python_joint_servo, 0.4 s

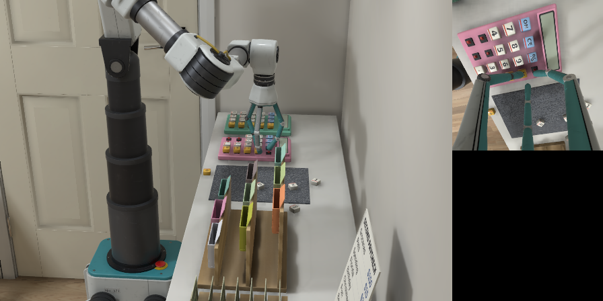R joints 52 31 -91 114 53 -84 128, 410 -26 43, -1 3 -100, 73 -69 -3, 27, tips 0 -17 198, 18 11 199, -18 11 200. Torso joints 487. Base. Camera 465 -1842 853, -8 91 -41, 100 9 0
arm.servo_j([0.916, 0.544, -1.590, 1.992, 0.925, -1.458, 2.241])
arm.gripper.move(0.027)
arm.move_thumb(0.000, -0.017, 0.198)
arm.move_index(0.018, 0.011, 0.199)
arm.move_middle(-0.018, 0.011, 0.200)
torso.move(0.487)
base.move(0.000, 0.000, 0.000)

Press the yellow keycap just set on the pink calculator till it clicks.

arm.servo_j([0.930, 0.598, -1.605, 2.117, 0.911, -1.523, 2.230])
arm.gripper.move(0.039)
arm.move_thumb(0.000, -0.031, 0.203)
arm.move_index(0.021, 0.012, 0.199)
arm.move_middle(-0.020, 0.012, 0.200)
